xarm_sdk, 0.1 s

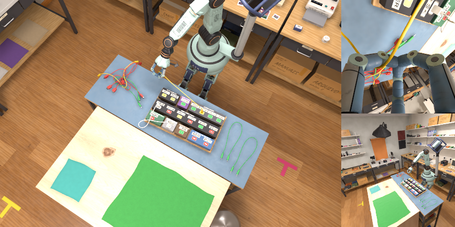R 383 -149 153, 55 -5 -84, 83 -6 55, 0, tips 0 -6 132, 5 2 133, -5 2 133. Base. Camera 1095 351 1626, -34 -18 -92, -52 85 2
arm.set_servo_cartesian([382.8, -149.4, 153.4, 146.7, 0.2, 85.6])
arm.set_gripper_position(0)
arm.move_thumb(0.0, -6.5, 132.2)
arm.move_index(5.1, 2.0, 133.0)
arm.move_middle(-4.8, 2.2, 132.8)
base.move(0.0, 0.0, 0.0)

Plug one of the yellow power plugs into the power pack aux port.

arm.set_servo_cartesian([383.2, -154.4, 150.3, 147.2, 0.2, 85.6])
arm.set_gripper_position(172)
arm.move_thumb(0.0, 15.1, 112.5)
arm.move_index(-23.4, -13.4, 98.5)
arm.move_middle(22.9, -13.3, 99.2)
base.move(0.1, -0.1, 0.0)
